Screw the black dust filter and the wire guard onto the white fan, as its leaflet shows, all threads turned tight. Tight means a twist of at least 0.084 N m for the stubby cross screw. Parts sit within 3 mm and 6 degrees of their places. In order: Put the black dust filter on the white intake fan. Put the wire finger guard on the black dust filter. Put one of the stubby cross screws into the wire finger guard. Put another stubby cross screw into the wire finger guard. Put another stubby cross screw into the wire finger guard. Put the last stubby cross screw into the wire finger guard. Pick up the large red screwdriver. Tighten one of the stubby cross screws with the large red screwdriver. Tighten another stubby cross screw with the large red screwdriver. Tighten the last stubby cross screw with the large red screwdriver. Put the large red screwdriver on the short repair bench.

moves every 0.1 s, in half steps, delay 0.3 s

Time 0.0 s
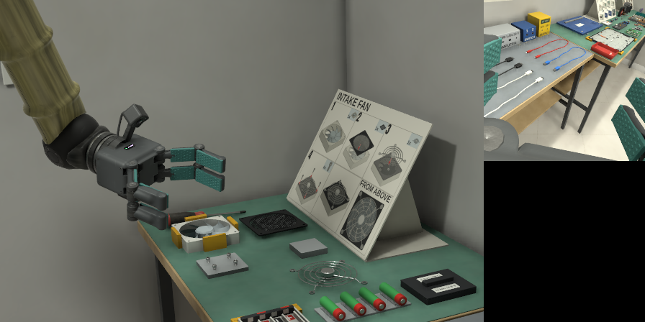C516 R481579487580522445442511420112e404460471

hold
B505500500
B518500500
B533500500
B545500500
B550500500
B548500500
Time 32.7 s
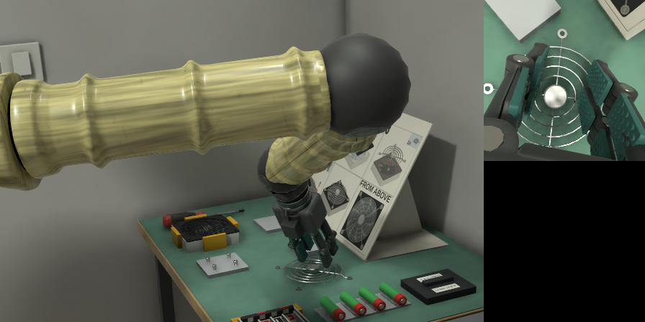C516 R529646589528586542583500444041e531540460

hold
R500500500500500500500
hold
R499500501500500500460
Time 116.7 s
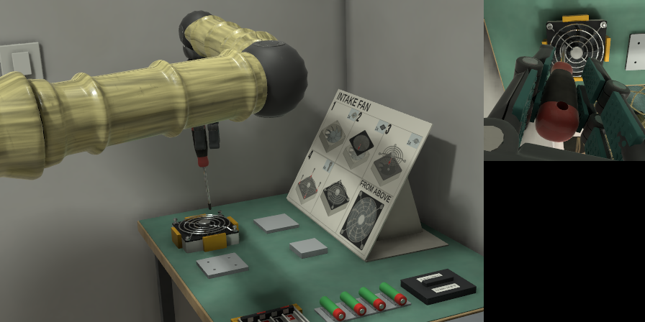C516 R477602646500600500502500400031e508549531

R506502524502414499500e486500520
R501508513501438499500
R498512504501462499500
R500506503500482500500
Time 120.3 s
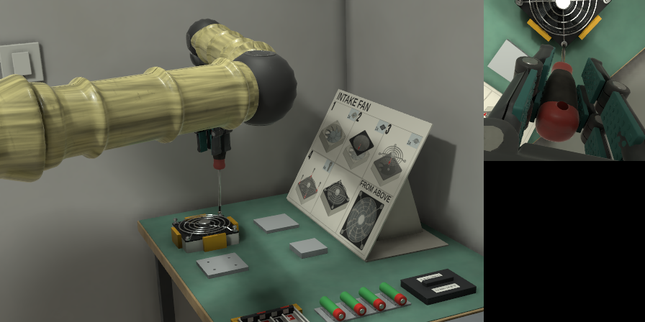C516 R479607654500600501434500575031e504554536

R498502504499596501500
R498502504499596501500e496508504
R500502503498590501500
R500502500499556501500
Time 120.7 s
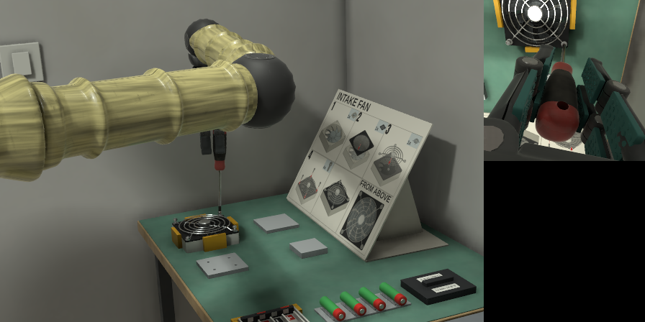C516 R479607654500600501490499600031e503555536

R500502500498520501500e498504501
hold
hold
R499496499499482501500
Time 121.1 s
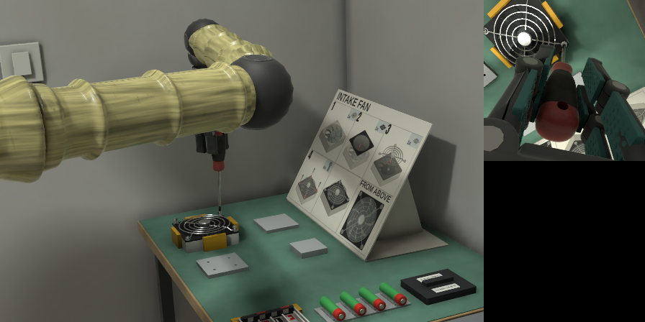C516 R479607655500600501556499583031e503555537

R499490499499462501500e499498501
R500488497499440501500e500494500
R499494496500424500500e501494501
R497498497500416497500e501494499
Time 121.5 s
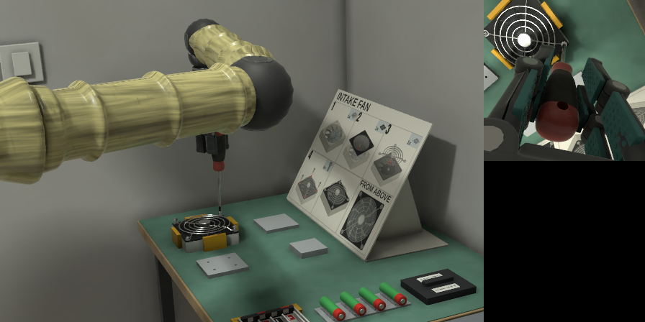C516 R479607655500600501553499585031e503556537

R500498494501412499500e503496500
R502498496500412500500
R502498496500412500500e503496495
R503498497500412500500
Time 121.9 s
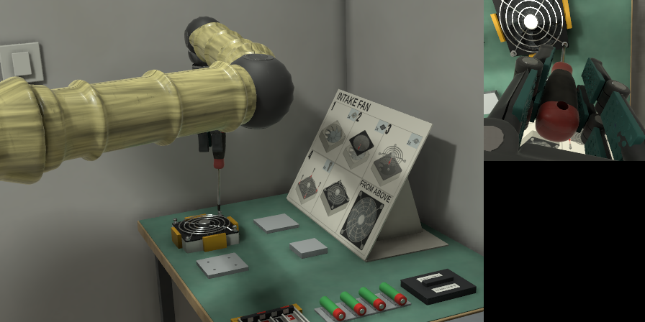C516 R479605654500600500511500599031e503555537

R504500499500412500500e501496499
R504500499500414500500e502500496
R502498496501414499500e503502497
R503496497501412499500
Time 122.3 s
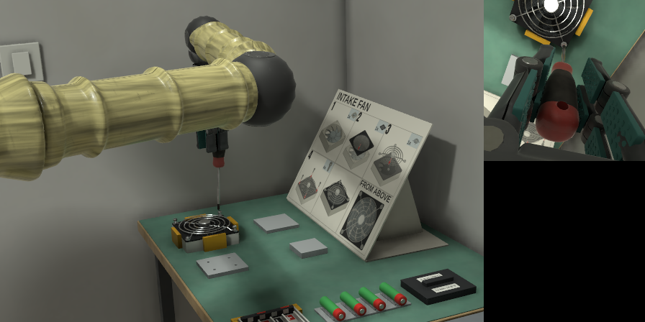C516 R479605653500600500441500581031e504553536

R503500500500412500500e500498500
R505498503500414500500
R505502503500414500500e499500501
R503498500501414499500
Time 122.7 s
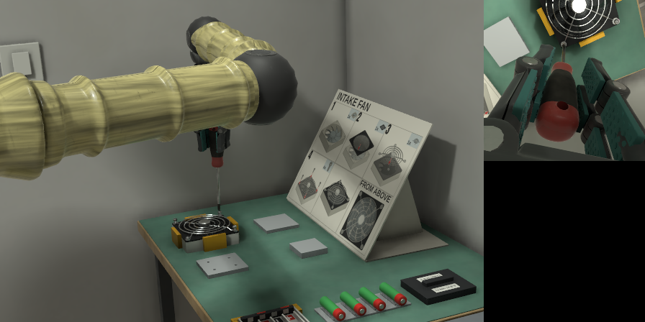C516 R480605653500600500404500528031e504553535

R500500500502412499500e500496503
R501498501501414499500e498502504
R501500504500412500500
R502498506500412500500e497496505
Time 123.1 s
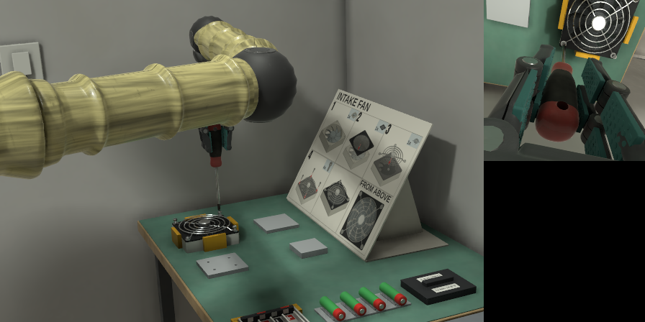C516 R481605653500600500407500464031e504552536

R500500503501412499500
R500498503501412499500e498502504
R501494507500412500500
R497500505500414500500e495498507
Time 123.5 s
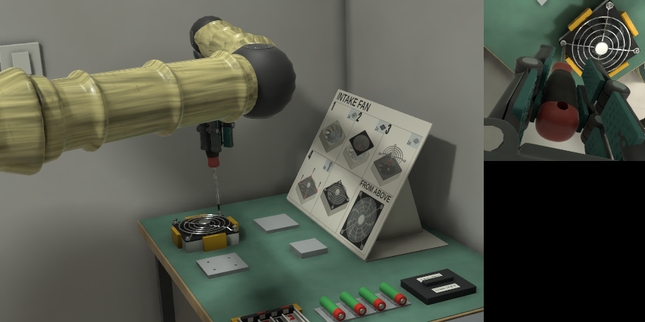C516 R481605654500600500441500419031e504551536

R497500503501412499500e500502500
R497500500501414499500
R497498503500414500500e497500503
R495498504500412500500
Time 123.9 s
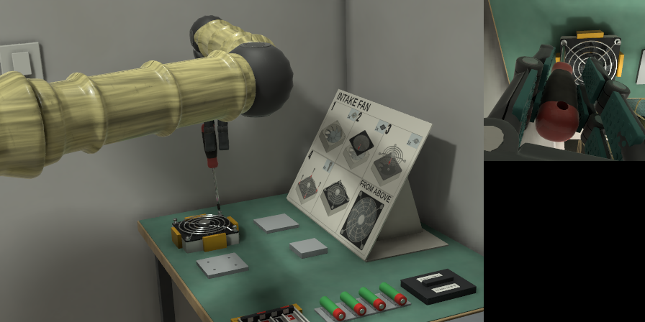C516 R481605655500600500511500401031e503551537

R497500503500418500500e498498504
R497502500500442500500
R497502500500468500500
R500504500500488500500
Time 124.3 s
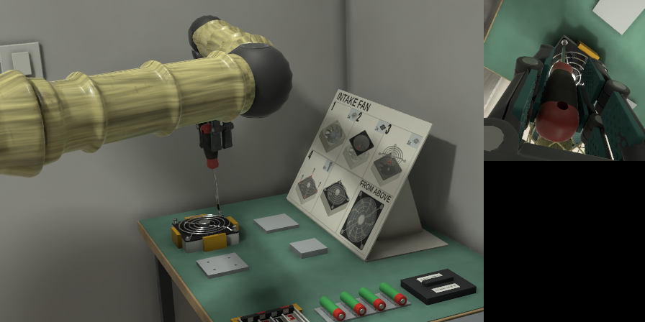C516 R481605656500600500569500428031e503550538

R499512499500502500500
R501508499500534500500
R503504500499568501500e501510501
R504504499498584501500e498516504
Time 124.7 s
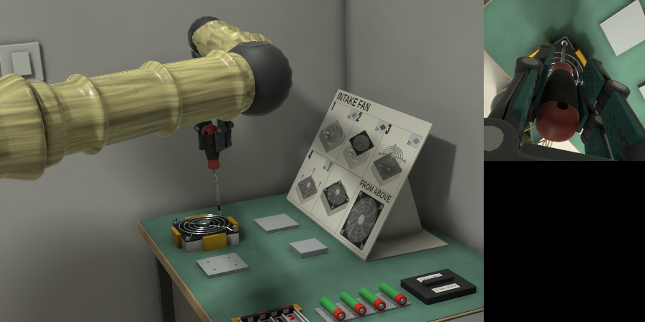C516 R480606656500600500587500451031e503550538

R503504497499586501500
R502504496500586500500e503506495
R500504494500588500500
R502504496499586501500e501504499
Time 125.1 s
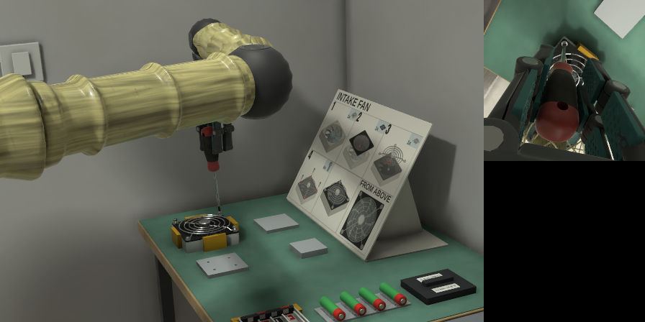C516 R481607656500600500560500420031e503552538

R502504496499586501500e501508499
R500502494499586501500e501510499
R499502496499586501500
R499502496498586501500e500504500
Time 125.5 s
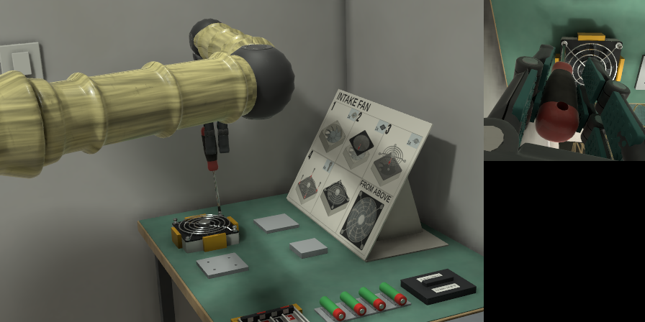C516 R481607655500600501500501400031e504552537

R495502497497586500500
R496502496499584501500e500506503
R496502495498586501500
R496502496499586501500e500506500
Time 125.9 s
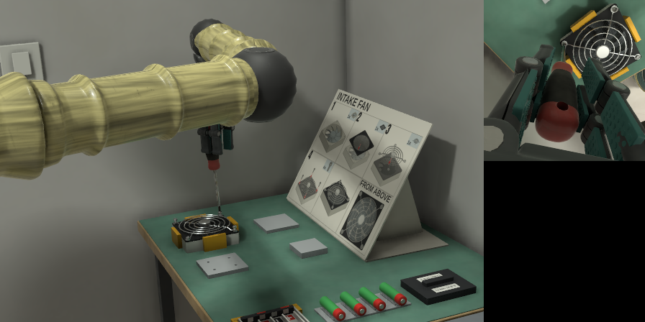C516 R481607654500600501440501420031e504553536

R496502498497584503500e497508503
R496502498497584503500e497510503
R494502500497584503500
R493502498499586501500e497506505
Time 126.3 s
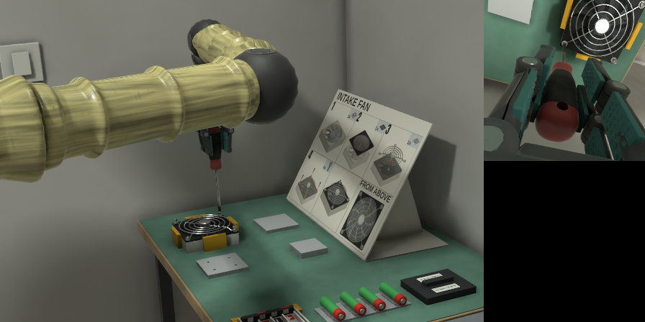C516 R481607653501600501404501472031e505553535

R492502499498584501500
R497502500498584504500e497508505
R497502503498586504500e496512504
R496502504497586503500
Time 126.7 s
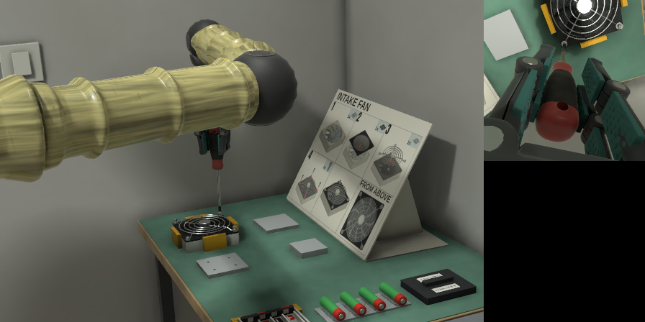C516 R480607653501600501406501535031e504554535

R494502502499586501500e495504507
R499502501500586503500e499514501
R499502501500578503500
R499502501500548503500
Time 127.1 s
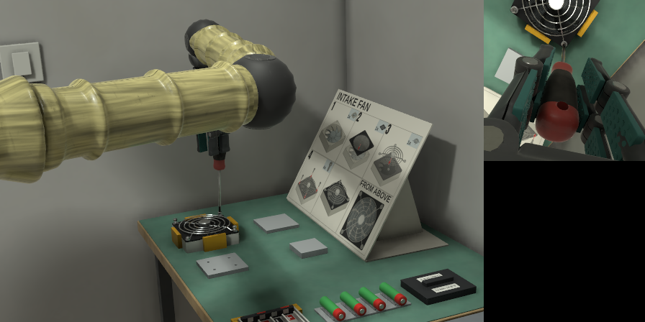C516 R479607654501600500445500584031e504555536

R497502500
R499502501499502501500
R500502500
R499502501499506501500
